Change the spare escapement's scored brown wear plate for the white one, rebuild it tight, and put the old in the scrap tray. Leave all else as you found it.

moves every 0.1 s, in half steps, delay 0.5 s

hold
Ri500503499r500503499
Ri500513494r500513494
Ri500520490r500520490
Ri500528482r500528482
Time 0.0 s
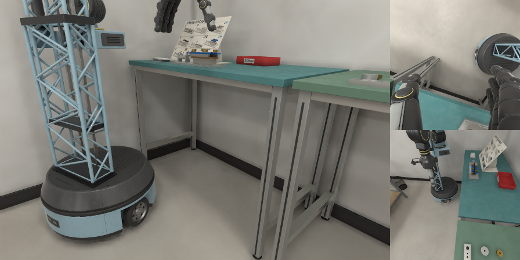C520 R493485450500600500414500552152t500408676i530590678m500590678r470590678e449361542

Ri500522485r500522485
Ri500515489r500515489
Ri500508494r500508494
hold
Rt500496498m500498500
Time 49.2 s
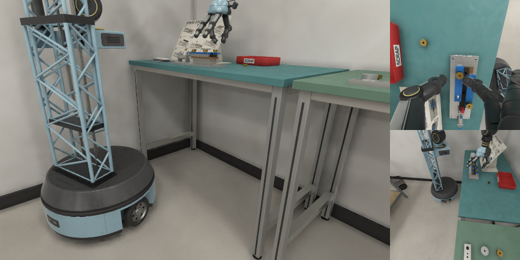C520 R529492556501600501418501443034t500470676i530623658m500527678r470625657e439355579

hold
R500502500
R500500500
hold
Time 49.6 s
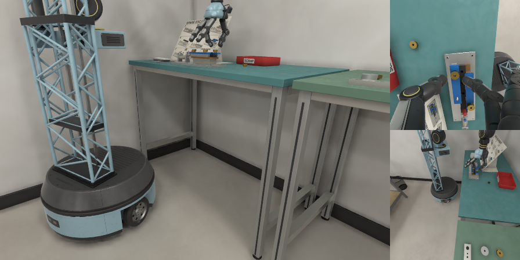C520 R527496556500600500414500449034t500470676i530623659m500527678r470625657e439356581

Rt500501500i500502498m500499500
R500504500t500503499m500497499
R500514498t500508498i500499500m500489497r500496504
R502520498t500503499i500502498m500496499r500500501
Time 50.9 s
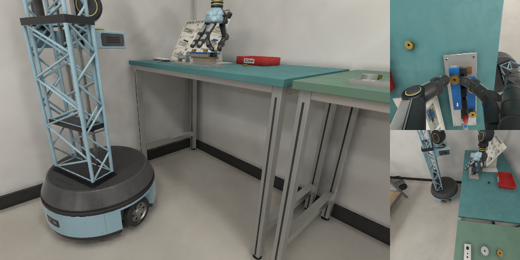C520 R527501556500600500414500449026t500474676i530621660m500524678r470620661e442358581

Rt500504500m500496500r500504496
Rt500506499m500493499
Rt500508499m500491498r500505496
Rt500509498m500489497
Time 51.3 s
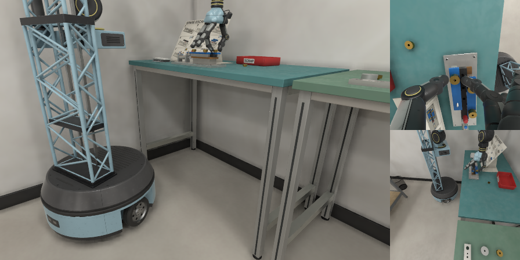C520 R527502556500600500414500448023t500476676i530625656m500522678r470621660e442358581

Rt500510497m500488496r500503497
Rt500510496m500486495
hold
hold
R498502500500460500500
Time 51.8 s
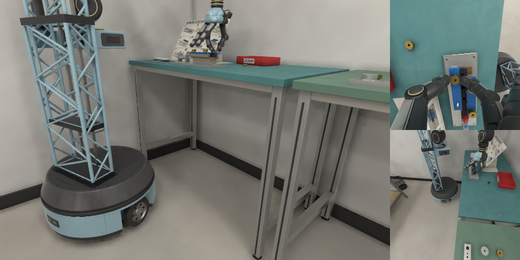C520 R527501556500600500414500449020t500478677i530626656m500521679r470623658e442358581

R498502500500418500500
R498500500500400500500
R498500500500398500500e498490454
R498500500500398500500t500502499m500498499
R498500498500398500500m500496498
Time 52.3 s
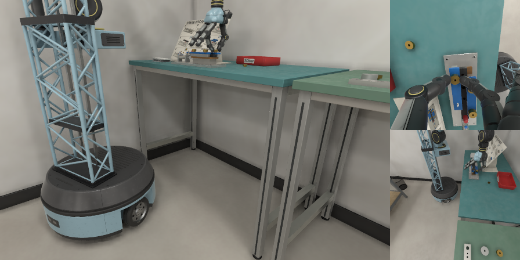C520 R527501556500600500415500447018t500479676i530626656m500520679r470626655e442358580

R498500500500400500500t500504498m500495497
R498500500500400500500t500506498m500493497
R498500498500398500500t500507497m500492496e500496456
R498500498500398500500t500509497m500491497
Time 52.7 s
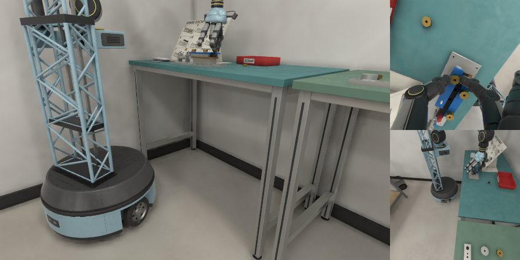C520 R527501556500600500471500404018t500478676i530626655m500520679r470626655e442356571

R500500498500400500500
R500500498500400500500
R500500498500400500500
R500500498500398500500t500501500m500498501
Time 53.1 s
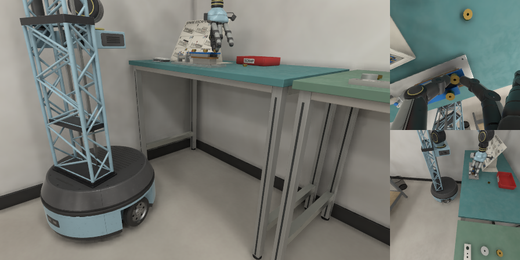C520 R527501556500600500542500409019t500478676i530626655m500520678r470626655e441355563

R500500498500398500500t500502500m500496501e500502454
R500500498500400500500m500495501
R500502498500400500500t500504500m500493500
R500502498500400500500t500505499m500491498
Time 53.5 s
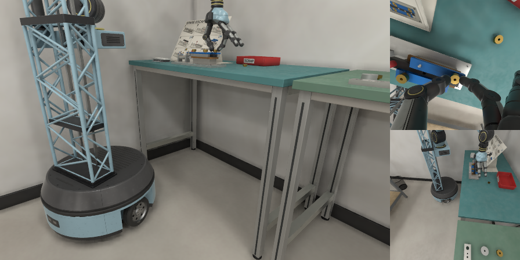C520 R527501556500600500588500452018t500479676i530626655m500520678r470626655e442355558

R500502498500398500500t500506499m500490496
R500502498500398500500
R500502498500400500500
R500502498500400500500e504512450
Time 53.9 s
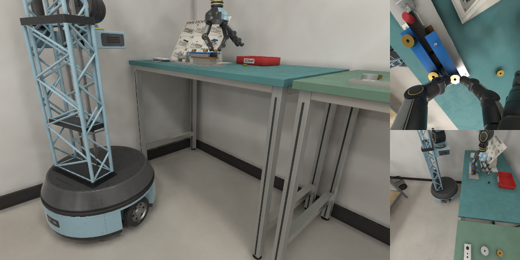C520 R527501556500600500595500531019t500478676i530626655m500521680r470626655e441355547

R500502498500400500500t500501498m500497497
R500502498500400500500m500496496
R500502500500400500500t500501497m500494496
R500500500500428500500t500502497m500491495
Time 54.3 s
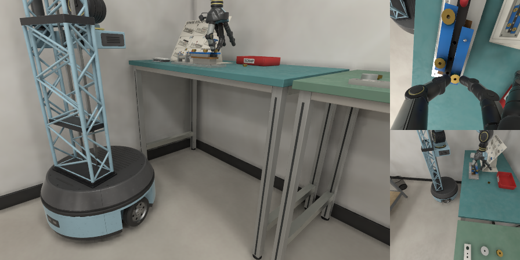C520 R527501556500600500549500587018t500479677i530626655m500520679r470626655e441356540

R500498500500468500500t500503498m500489497
Rt500504499m500486497
hold
Rt500501502m500499501
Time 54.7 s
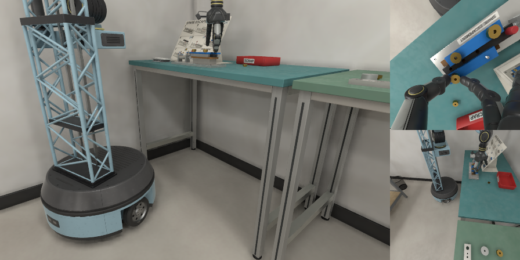C520 R527501556500600500479500598020t500478676i530626655m500521678r470626655e442358530

R502502498500480500500t500501503m500499501
R502502498500454500500t500502504
R500502498500456500500t500503503
R500504498500478500500m500495499
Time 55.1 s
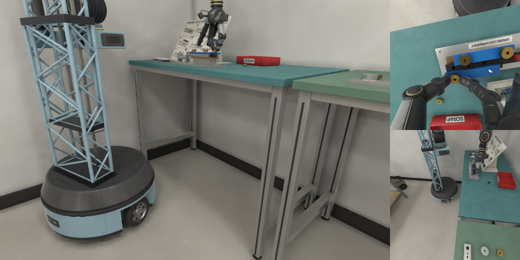C520 R527501556500600500457500590017t500479674i530626655m500519677r470626655e442359528

Rt500504499m500492498
hold
Rt500500497m500498499
Rt500500499m500499499
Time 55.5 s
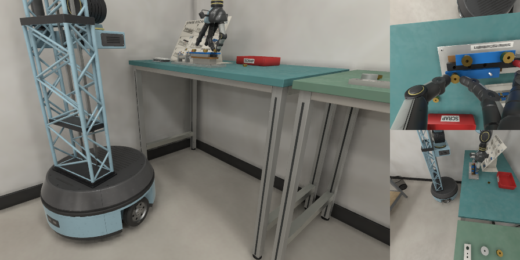C520 R527501556500600500443500582019t500479677i530626655m500521679r470626655e442359526

Rt500500501m500500501
R500502500500500500500t500500501m500501500
Rt500499501
R500498500500510500500t500499500m500500499
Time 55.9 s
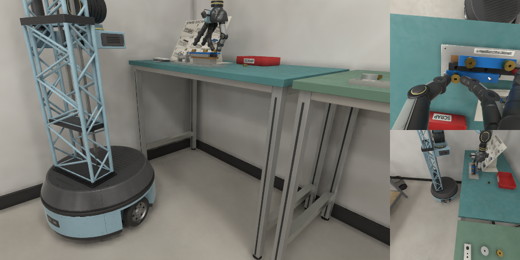C520 R527501556500600500435500576019t500479679i530626655m500521679r470626655e442360525

R498496500500524500500t500498500m500502500
R498494500500550500500t500494500m500505500
R500494502500578500500t500492498i500499501m500507499r500499501e497488530
R502496502500596500500t500494498m500505499
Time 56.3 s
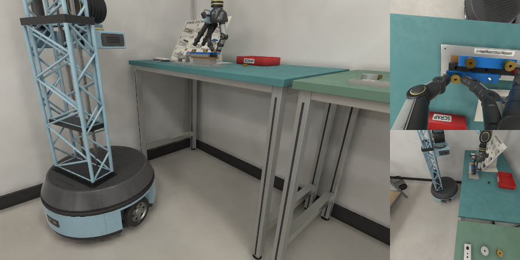C520 R527501556500600500435500576022t500478679i530626655m500523680r470626655e442360525

R500498500500600500500t500498498m500501499
R498498500500600500500i500499501m500498500r500499501
R498500500500600500500t500501499m500497500
R500500500500600500500t500501499m500497500
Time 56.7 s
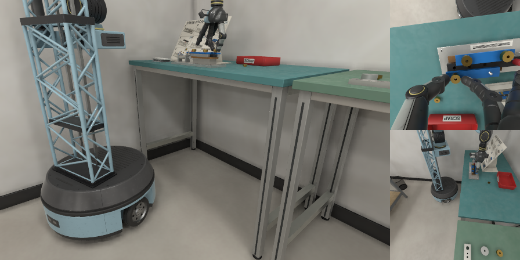C520 R527500556500600500465500594030t500473679i530626656m500527679r470626655e441358529

R500500500500598500500
R500498500500598500500e501496532
R500500500500600500500
R500500500500600500500
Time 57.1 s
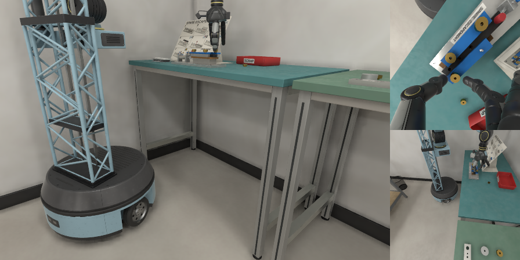C520 R527500556500600500528500596034t500471677i530625656m500528678r470625656e441356536

R498500502500598500500
R498498500500598500500
R500500498500600500500
R500500500500600500500
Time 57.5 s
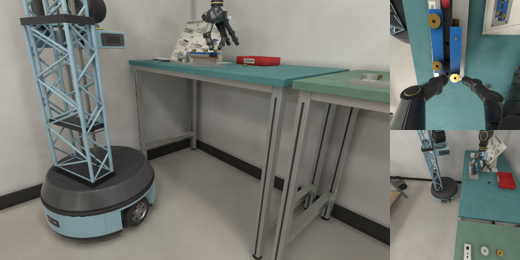C520 R527500556500600500585500553030t500472676i530625657m500526678r470625657e441355544

R500500502500600500500
R500498500500598500500e499502530
R500500500500598500500
R500500500500600500500
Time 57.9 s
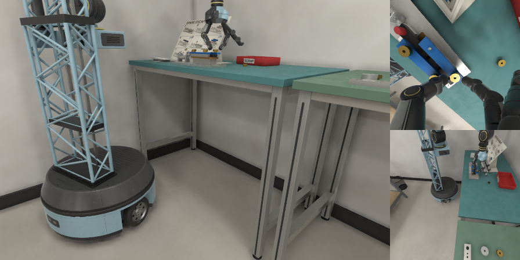C520 R527500556500600500597500474030t500472676i530625657m500526678r470625657e441354554

R500502502500600500500
R500506500500598500500
R500508498500590500500
R500506500500556500500
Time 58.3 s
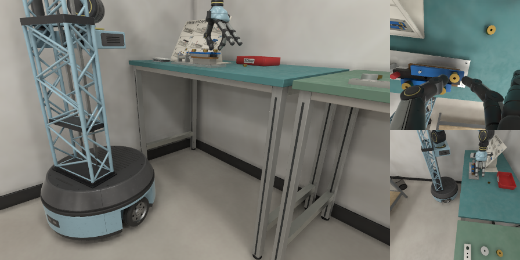C520 R527500556500600500562500422030t500472676i530625657m500526678r470625657e441354560

hold
hold
hold
Rt500507500i500501498m500491500r500501499
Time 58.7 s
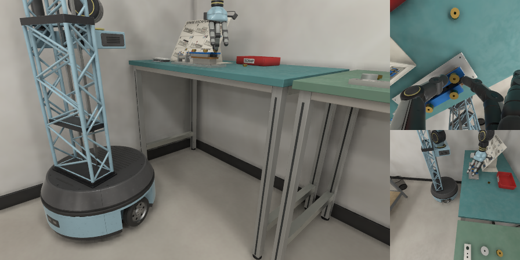C520 R527501556500600501487501401030t500472676i530625657m500526678r470625657e441356570

hold
hold
Rt500504500i500502499
Rt500506500m500494499
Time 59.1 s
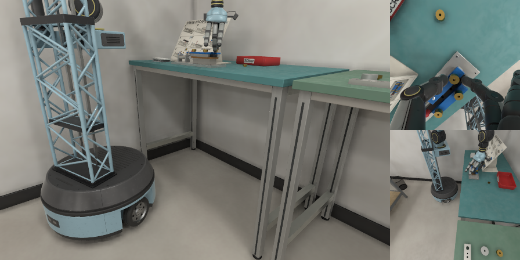C520 R527501556500600501479501402030t500472676i530625657m500526678r470625657e441356571

Rt500507499m500491498
Rt500509498m500489497
Rt500510497m500487496
Rt500511495m500485494
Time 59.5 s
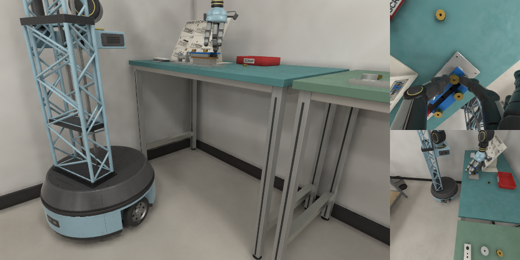C520 R527501556500600501479500402019t500477676i530626655m500520679r470626656e441356571

Rt500511494m500483493
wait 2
R498500500498460500500
R500500500498422500500e499494466
R500500500500404500500
R498500500502402500500
R498500500500400500500
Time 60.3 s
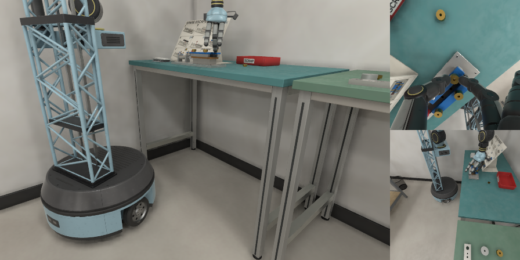C520 R527501556500600501479501402016t500479675i530627655m500518679r470626656e441356571

R498500500500402500500
R498500500500402500500
R498500500500402500500
R498500498500402500500
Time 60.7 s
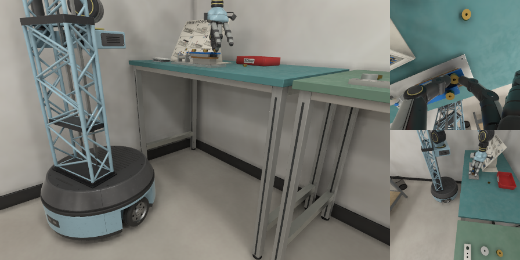C520 R527501556500600500532500405016t500479675i530626655m500518679r470626656e441355565

R498502498500402500500e502502456
R498502498500402500500
R498502498500402500500
R498502500500402500500
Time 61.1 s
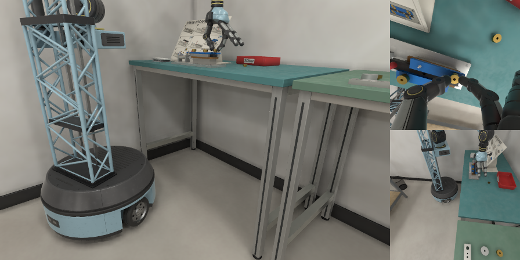C520 R527501556500600500586500450015t500479675i530626655m500518679r470626656e441354558

R498502498500404502500
R498502498500404502500
R500502498500402500500
R500502498500402500500e502508454
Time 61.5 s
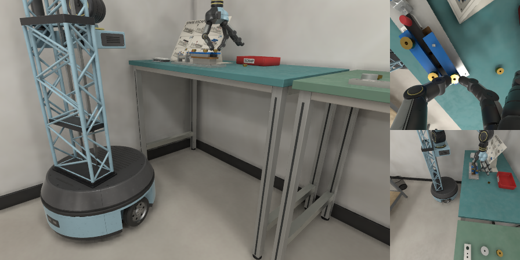C520 R527501556500600500598500518015t500480674i530626655m500518679r470626656e441354550

R500502498500402500500
R500502498500402500500
R498504498500400500500
R498506498500398500500
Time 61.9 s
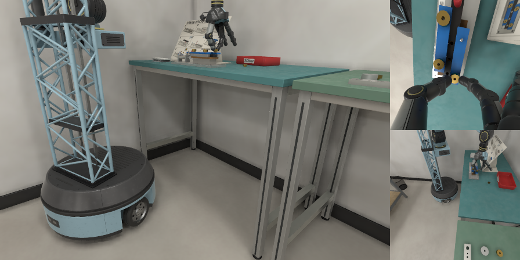C520 R527501556500600500556500583014t500481674i530626655m500518679r470626656e441356541

R498506496500398500500t500487506m500505502
R498506496500398500500t500481509m500508504e506522446
R500506496500398500500t500478509m500511505
R500508496500404502500t500477507m500511504
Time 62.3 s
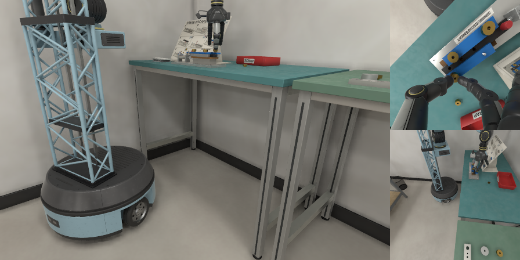C520 R527500557500600500487500599004t500486672i530626655m500514677r470626656e442357532

R500508498500438500500t500497501m500511505
R498510500t500509497
Rt500514495m500499500
Rt500512496m500493497
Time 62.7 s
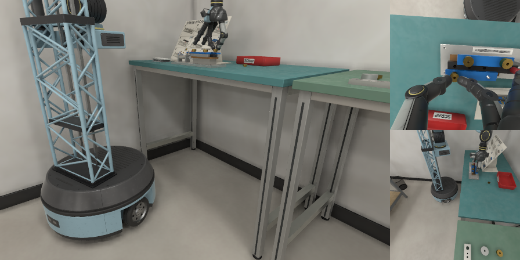C520 R527500557500600500423500564020t500473679i530626655m500516678r470626656e442361522

Rt500508497i500498502m500491496r500499501
Rt500502498m500497497
Rt500497499m500503498
Rt500494499m500504498
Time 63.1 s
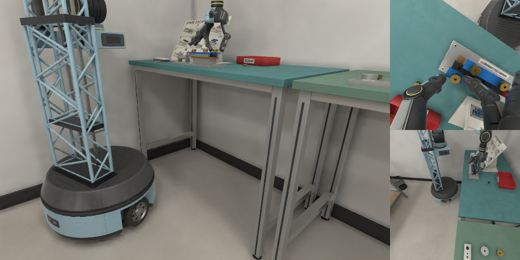C520 R527501556500600501409500541033t500470680i530626655m500526682r470626656e442363518

R500498500498502500500t500494499m500505498
R500496500500512500500t500497500m500502500
R500494500500530500500
R498494500500560500500t500501500
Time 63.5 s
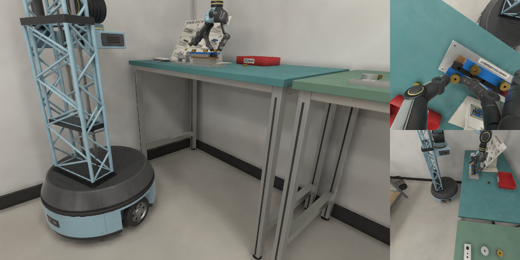C520 R527501556500600500409500541022t500477677i530625657m500522679r470625656e442363518

R500496502500584500500
R500498502500598500500e496486540
R500498498500600502500
R498498498500600502500
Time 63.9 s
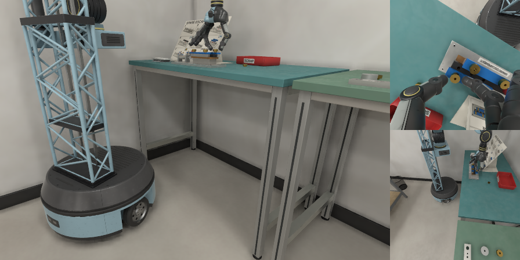C520 R527501556500600500412500547031t500472676i530625657m500526678r470625657e442362519

R500498500500600500500
R500500502500600500500
R500500500500600500500
R500500500500600500500
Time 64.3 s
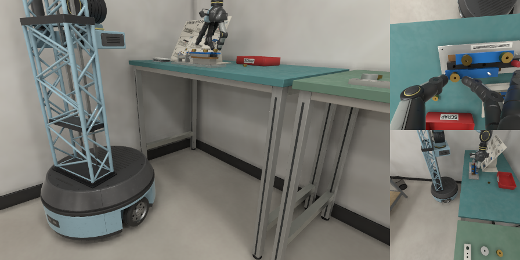C520 R527500556500600500463500593030t500472676i530625657m500526678r470625657e441358528

R498500500500600500500
R498500500500600500500e499494534
R500500500500600500500
R500500500500600500500
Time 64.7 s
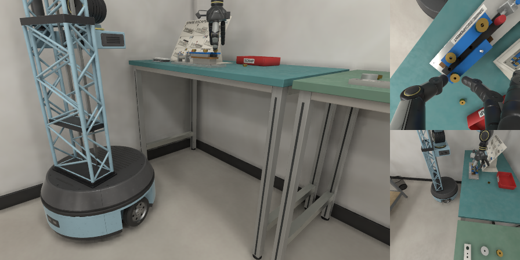C520 R527500556500600500535500594030t500472676i530625657m500526678r470625657e441356538

R500500500500600500500
R500500500500600500500
R500500500500600500500
R500500500500600500500
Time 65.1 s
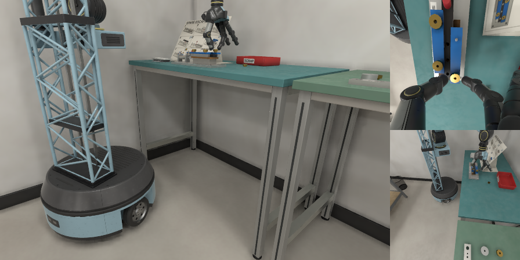C520 R527500556500600500584500554030t500472676i530625657m500526678r470625657e441355544

R500498500500600500500e501500532
R500498500500600500500
R498500500500598500500
R498502500500598500500
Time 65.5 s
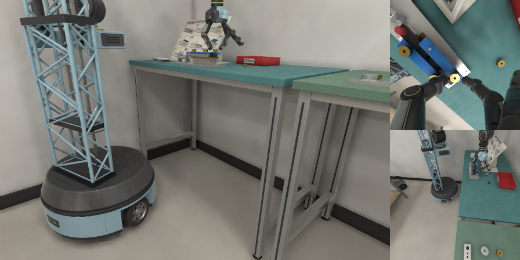C520 R527500556500600500597500475030t500472676i530625657m500526678r470625657e440354554

R500502500500600500500
R500504500500600500500e505506536
R500508500500598500500
R500506500500566500500
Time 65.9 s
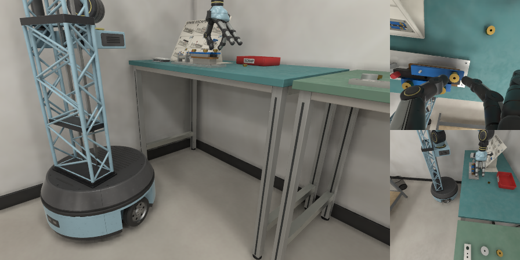C520 R527500556500600501555500417030t500472676i530625657m500525678r470625657e440354561

R500504500498528500500
hold
hold
Rt500505500i500502498m500493500r500501499
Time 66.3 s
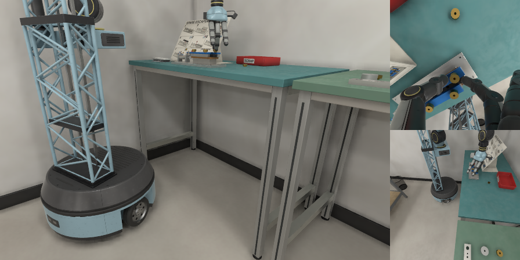C520 R527500556500600501495501400030t500472676i530625657m500525678r470625657e441355567

Rt500507500m500491500
hold
Rt500505500
Rt500507499m500494499
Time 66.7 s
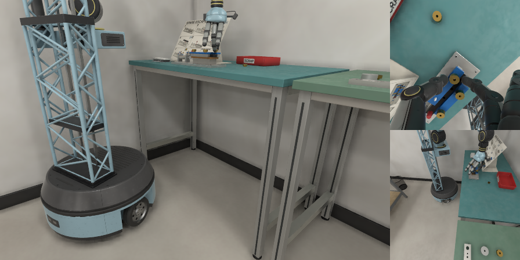C520 R527501556500600500473500404030t500472676i530625657m500525678r470625657e441355571

Rt500510498m500491498
Rt500512498m500489497
Rt500513497m500486496
Rt500514496m500484495
Rt500514494m500482493
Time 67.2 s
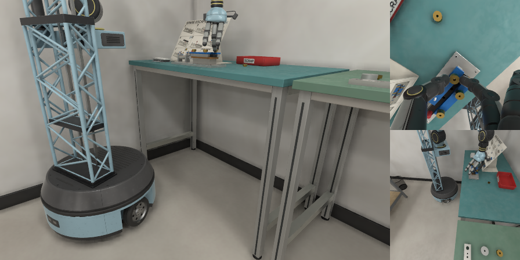C520 R527501556500600500474500403020t500477677i530625657m500520679r470626656e441355571

hold
hold
R500502498500460502500
R500502498500418502500t500500499m500496498
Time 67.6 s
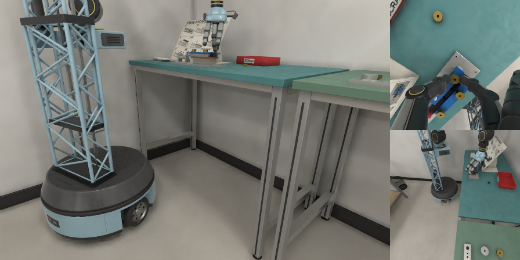C520 R527501556501600500474500403017t500479677i530625657m500519679r470626656e441355571

R500502498500398500500t500500499m500494497
R500502498500398500500t500501498m500492495e498496454
R498500500500398500500t500503497m500490495
R498500500500398500500t500506497m500489495
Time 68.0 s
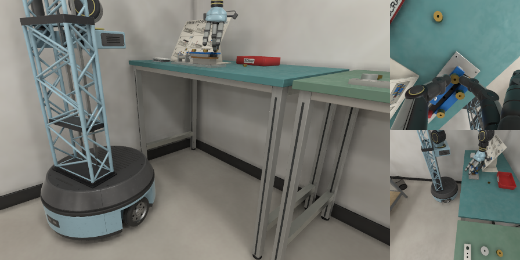C520 R527501556500600500476500403017t500479676i530625657m500519679r470626656e441355571

R498500500500398500500t500508498m500489497
R498500502500400500500
R498500500500400500500t500502502m500499502
R498500500500398500500t500503502
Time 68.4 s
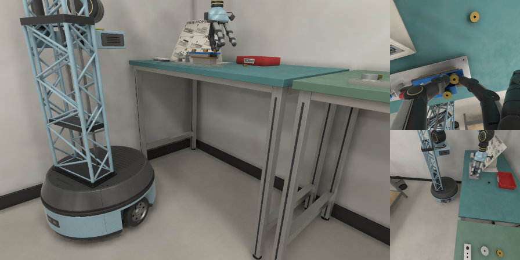C520 R527501556500600500554500416018t500477676i530625657m500517677r470626656e441355561

R498502500500398502500t500504502e504504454
R500504500500400502500t500505501m500495500
R500504500500400500500t500505499m500492498
R500504500502400500500t500504497m500490497
